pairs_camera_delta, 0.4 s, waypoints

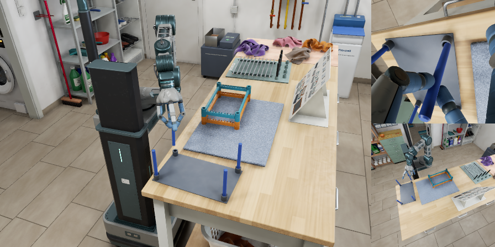R -56 5 1408, 12 98 16, 98 -14 11, 6, tips 0 -11 156, 98 0 156, 0 14 157, -97 0 156. Base. Camera 1812, -4 -84 -55

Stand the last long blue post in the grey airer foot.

position x=+3 y=+25 z=-1 rotation rx=-0.6 ry=-1.1 rz=-0.1 grip=-6 thumb thumb_x=+0 thumb_y=+29 thumb_z=-21 index index_x=+0 index_y=+0 index_z=+0 middle middle_x=+0 middle_y=-49 middle_z=-52 ring ring_x=+0 ring_y=+0 ring_z=+0 | base forward=+0 left=+0 turn_left=+0.0
